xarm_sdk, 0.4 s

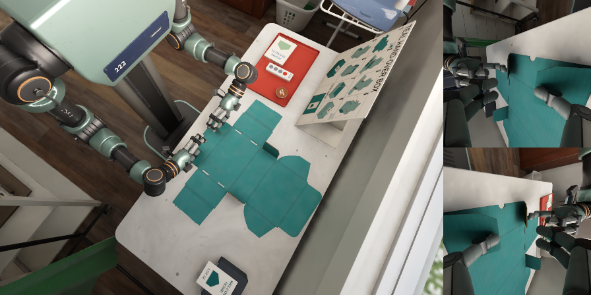R 330 -65 74, -1 84 -54, 0 54 84, 56, tips 0 -36 137, 12 37 138, -12 37 138. L 330 30 75, 1 -84 -55, -1 55 -84, 56, tips 0 35 137, 12 -38 138, -12 -38 138. Base. Camera 566 -174 853, -20 19 -96, 78 62 -4
right.set_servo_cartesian([330.5, -64.9, 74.3, 123.0, -0.1, -179.4])
right.set_gripper_position(379)
right.move_thumb(0.0, -36.0, 137.4)
right.move_index(11.5, 37.3, 138.2)
right.move_middle(-11.5, 37.3, 138.2)
left.set_servo_cartesian([329.6, 29.9, 74.5, -123.3, -0.2, -179.2])
left.set_gripper_position(377)
left.move_thumb(0.0, 35.4, 137.4)
left.move_index(11.5, -37.5, 138.2)
left.move_middle(-11.5, -37.5, 138.2)
base.move(0.0, 0.0, 0.0)

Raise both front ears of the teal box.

right.set_servo_cartesian([331.1, -57.2, 55.9, 120.9, 0.1, -179.3])
right.set_gripper_position(444)
right.move_thumb(0.0, -43.2, 140.4)
right.move_index(11.5, 40.3, 141.2)
right.move_middle(-11.5, 40.3, 141.2)
left.set_servo_cartesian([329.8, 22.0, 55.2, -121.5, -0.1, -179.3])
left.set_gripper_position(438)
left.move_thumb(0.0, 43.0, 140.4)
left.move_index(11.5, -39.5, 141.2)
left.move_middle(-11.5, -39.5, 141.2)
base.move(-0.1, -0.1, 0.0)
